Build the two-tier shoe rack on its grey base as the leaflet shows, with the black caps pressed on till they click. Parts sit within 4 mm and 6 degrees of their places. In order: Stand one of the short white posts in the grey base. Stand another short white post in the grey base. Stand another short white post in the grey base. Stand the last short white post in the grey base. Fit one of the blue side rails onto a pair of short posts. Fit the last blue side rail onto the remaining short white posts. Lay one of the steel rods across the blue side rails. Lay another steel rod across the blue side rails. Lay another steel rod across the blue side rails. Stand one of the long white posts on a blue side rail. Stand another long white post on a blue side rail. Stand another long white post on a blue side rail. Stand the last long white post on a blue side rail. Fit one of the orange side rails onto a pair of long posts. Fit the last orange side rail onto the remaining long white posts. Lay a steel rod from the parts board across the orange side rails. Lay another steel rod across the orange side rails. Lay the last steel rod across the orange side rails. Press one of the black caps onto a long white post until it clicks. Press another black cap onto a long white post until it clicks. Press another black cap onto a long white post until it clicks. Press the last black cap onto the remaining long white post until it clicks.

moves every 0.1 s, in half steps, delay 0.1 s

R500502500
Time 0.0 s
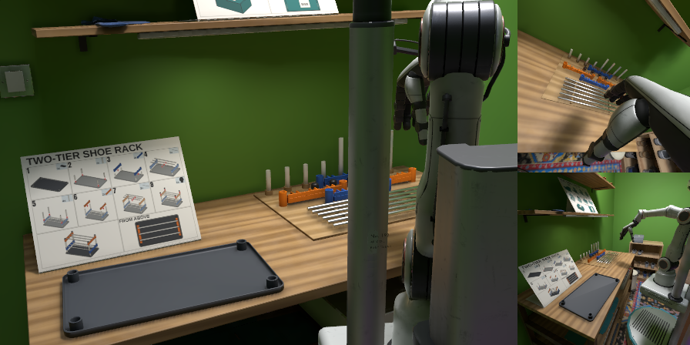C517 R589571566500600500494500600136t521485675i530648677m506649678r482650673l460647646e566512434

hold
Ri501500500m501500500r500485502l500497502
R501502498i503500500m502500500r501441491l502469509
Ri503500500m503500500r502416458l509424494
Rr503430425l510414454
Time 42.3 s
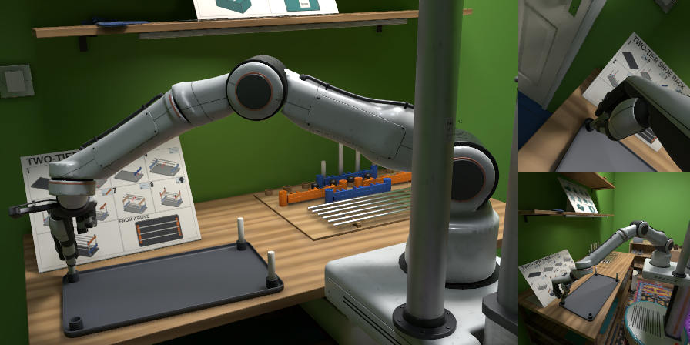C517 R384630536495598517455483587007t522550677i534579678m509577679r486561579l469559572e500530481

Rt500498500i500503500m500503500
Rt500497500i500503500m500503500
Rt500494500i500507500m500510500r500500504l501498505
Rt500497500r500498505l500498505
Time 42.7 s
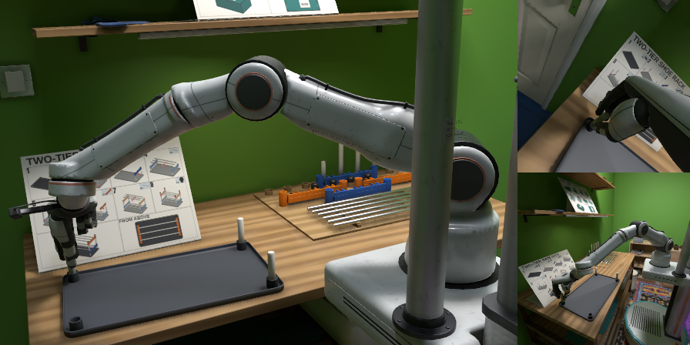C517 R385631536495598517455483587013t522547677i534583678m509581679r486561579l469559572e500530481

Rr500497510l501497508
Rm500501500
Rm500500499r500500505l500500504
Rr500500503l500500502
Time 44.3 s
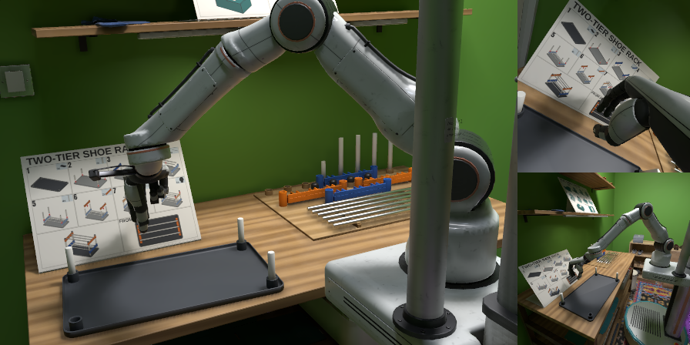C517 R425619561497598519468481593029t521541676i534592678m509591678r486558594l470556584e520504488

R593496560502510501500
R592496562502510501500
R592496562502512499500
R591496564502512499500
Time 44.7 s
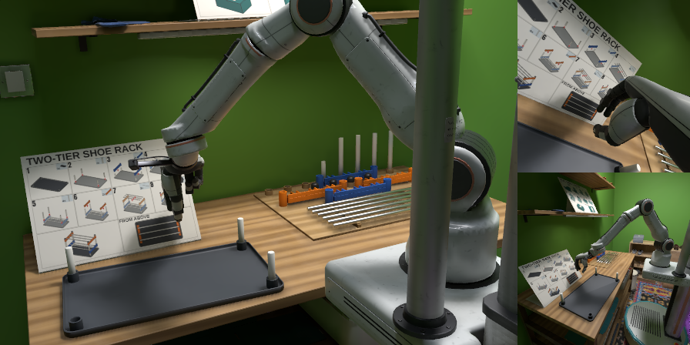C517 R442618573497598520474480594029t521541676i534592678m509591678r486558594l470556584e529498493

R591496566502510499500
R589496565502510501500
R588496567502512501500
R588494569504512501500
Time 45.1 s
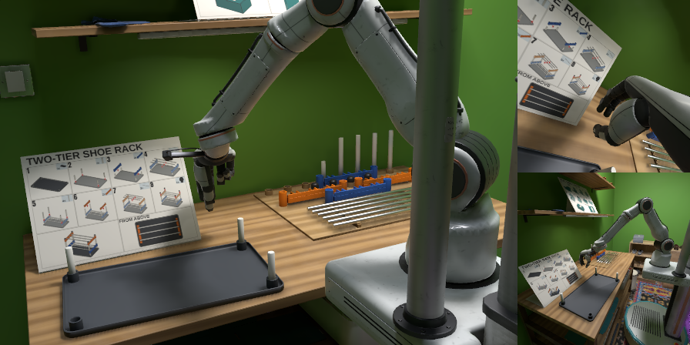C517 R464617589499598521483479596029t521541676i534592678m509591678r486558594l470556584e537494497

R585496570504510499500
R583496570502510499500
R582496573502510501500
R581496575502510501500
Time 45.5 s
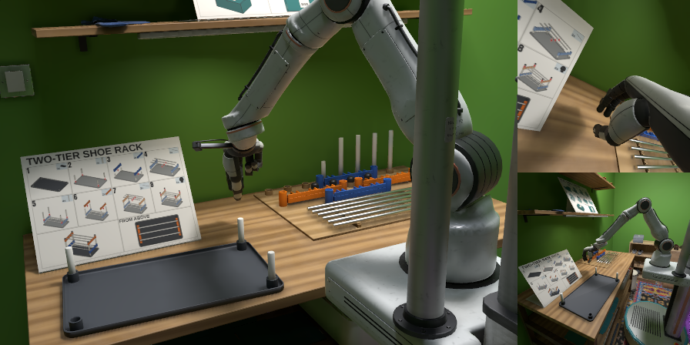C517 R482616605500597522490478597029t521541676i534592678m509591678r486558594l470556584e544493503

R581496577504510499500
R579496577504510499500
R576496578504510501500
R573494581502510501500
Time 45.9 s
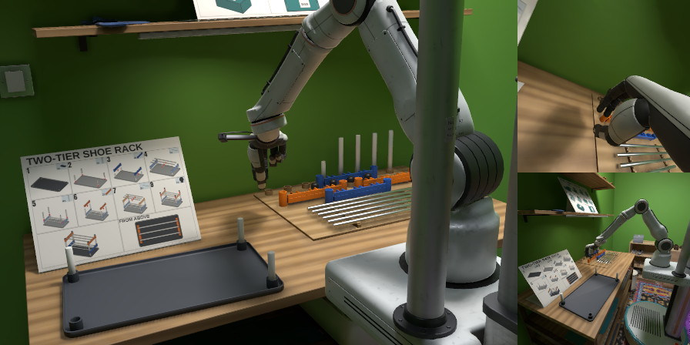C517 R499615623502597524497476597029t521541676i534592678m509591678r486558594l470556584e549495510

R571496582502510501500
R568496584504510501500
R566496585504510499500
R565494589504508499500
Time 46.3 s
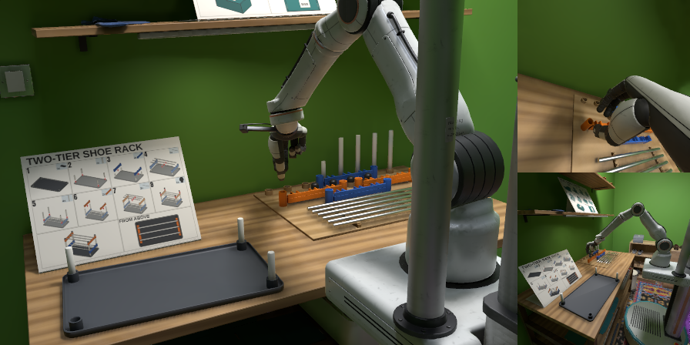C517 R514615641503597524504476597029t521541676i534592678m509591678r486558594l470556584e553499518

R563494588504508501500
R565496589504510501500
R563496588504510501500
R563494588504510501500
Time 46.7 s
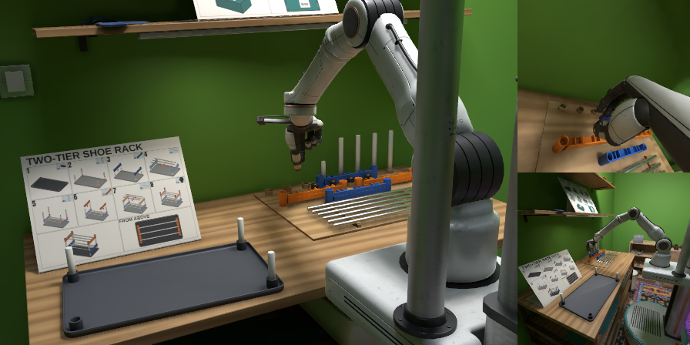C517 R526614659504597525510475596029t522541676i534592678m509591678r486558594l470556584e557506528

R563494588504508499500
R562494590504508499500
R561498588504508501500
R561498588504510501500
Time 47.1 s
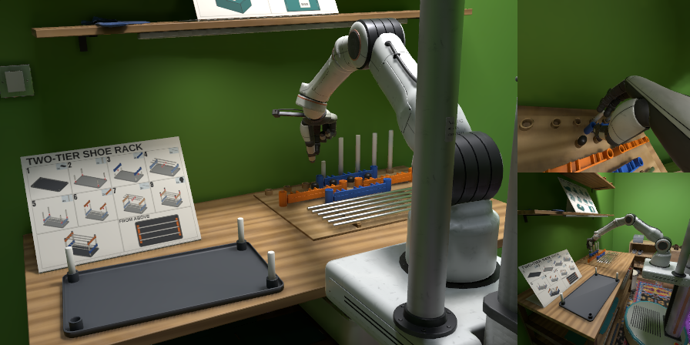C517 R541613681505597525517474595029t522541676i534592678m509591678r486558594l470556584e561518539

R549508572504508501500
R533524550504504499500
R515528526504502499500
R503516509
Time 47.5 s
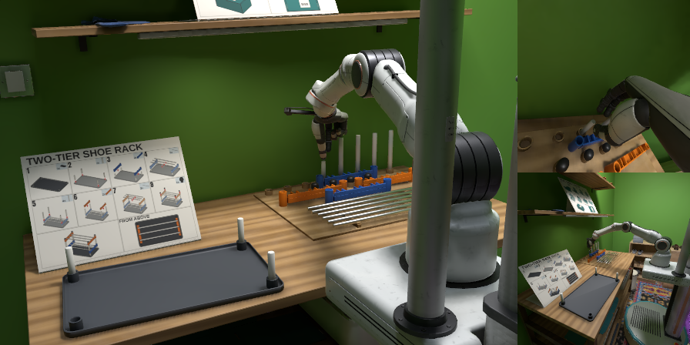C517 R551616695506597525521474594029t522541676i534592678m509591678r486558594l470556584e564534548

hold
hold
hold
hold
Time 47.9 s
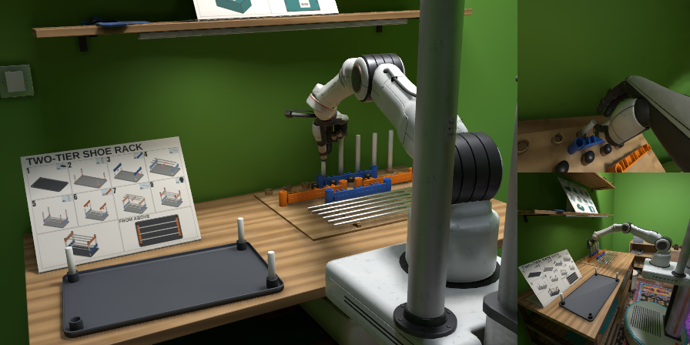C517 R551617696506596526522473594029t522541676i534592678m509591678r486558594l470556584e565537549

hold
R497500497
hold
hold
hold
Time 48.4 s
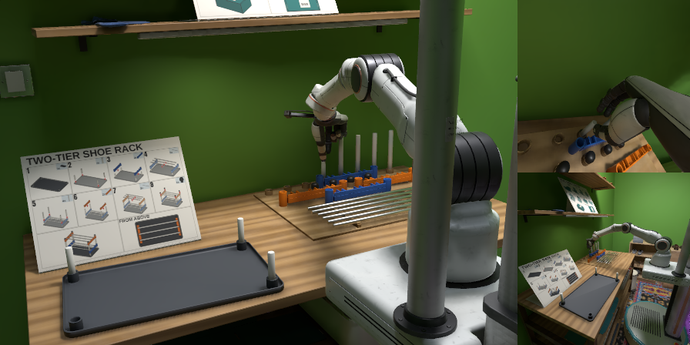C517 R550617696506596527522473594029t522541676i534592678m509591678r486558594l470556584e564537549

R500514500
R497530503
R497540503
R499540502t500502500i500497500m500498500
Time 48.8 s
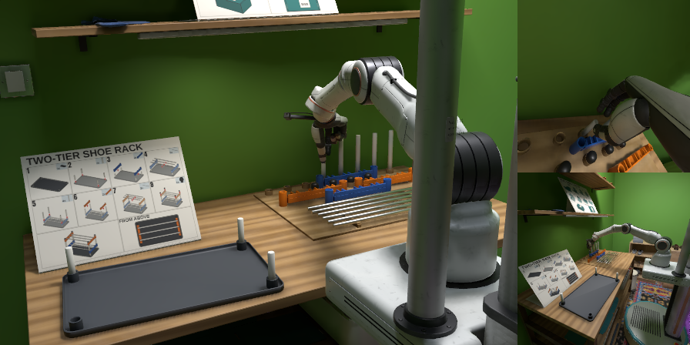C517 R550620696506596526522473594029t522541676i534592678m509591678r486558594l470556584e564539549

R501534498502500499500t500504500i500495500m500495500
R501530496t500504500i500494500
R499516498t500504500i500494500m500495500
R501508498t500503500i500494500m500495500
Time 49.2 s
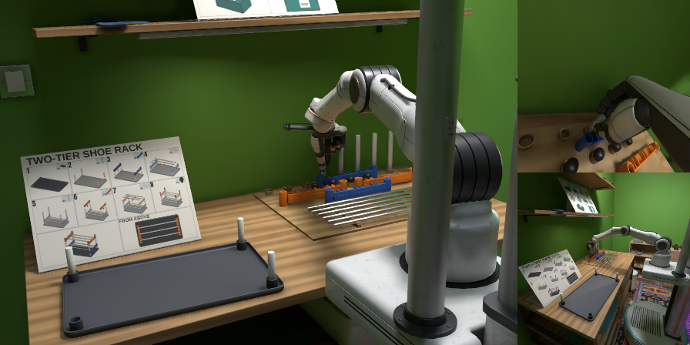C517 R550627697507596527522472594023t522544676i534588678m509588678r486558594l470556584e564544551

Rt500503500i500494500m500495500
Rt500503500i500494500m500495500
Rt499504500i500494500m500495500
Rt499504500i500494499m500495500
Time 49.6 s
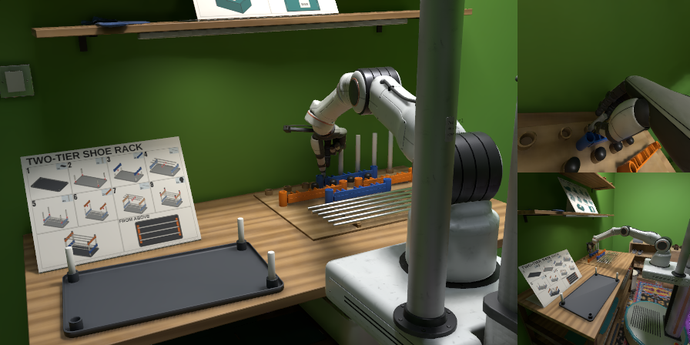C517 R550628697507596527521472594011t522548676i534580678m509581678r486558594l470556584e564544551

Rt500501500i499498500m500499500
R501498496t501504499i499498499m499498499r500500499l500500499
R501484496t501509497i499497498m499497497r500500496l500500496
R501468498t501510497i499496498m499496498l501501496
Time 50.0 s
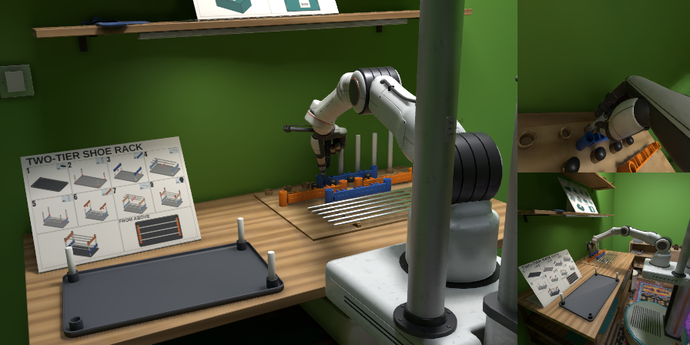C517 R550628697507596527521472594008t521549677i534577679m509579678r486558594l470556584e564544551

R501460498r500500496l501501496
R499466496t501506498m500496499r500500496l501501497
R499480496i499496499r500500496l500501497
Rr499501496l500501497
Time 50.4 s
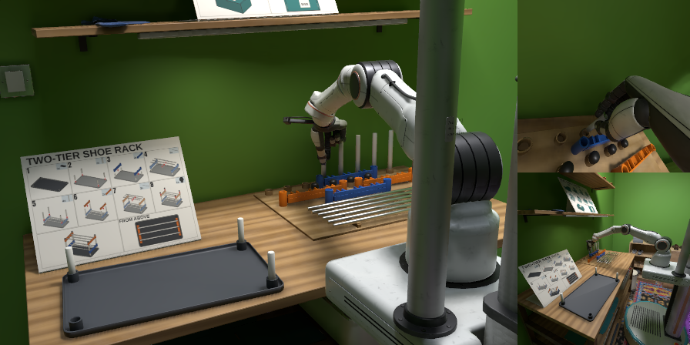C517 R550621697507596527521472594006t522551676i534576678m508579678r486558588l470557579e564540550

Rr499501496l500501497
hold
Rm500497499r500501496l500501497
hold
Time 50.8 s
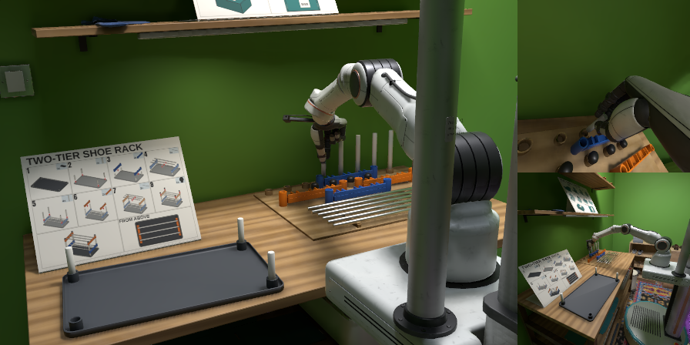C517 R550620697507596527521472594006t522550676i534576678m509578678r486558584l469558575e564540549

R502500499
Rt500507498r500502499
R503500497
R501500496
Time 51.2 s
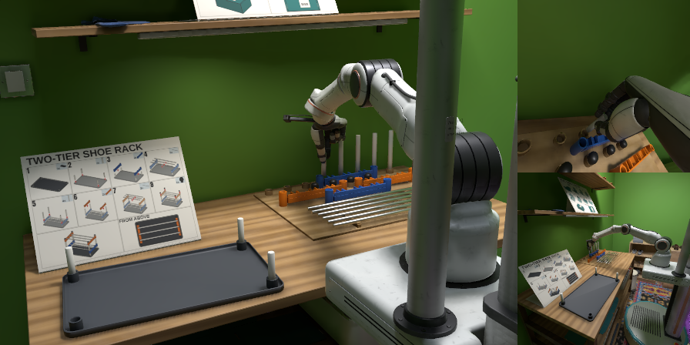C517 R550620697507596527521472594006t522550676i534576678m509578678r486559581l469559573e564540550

hold
hold
R493474488
R484450476
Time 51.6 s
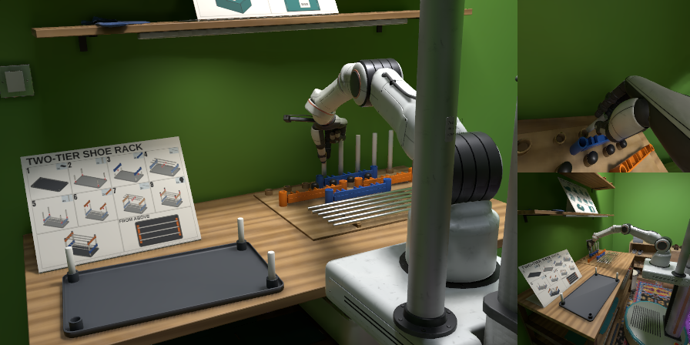C517 R550620697507596527521472594006t521550676i534576678m509579678r486560580l469559573e564540549

R465450450500496500500
R449478421498494499500t501508498m500496498r499501499
R438494408498494499500t501509498
R435500405498494499500t501510498i499496499m500495498l500500499
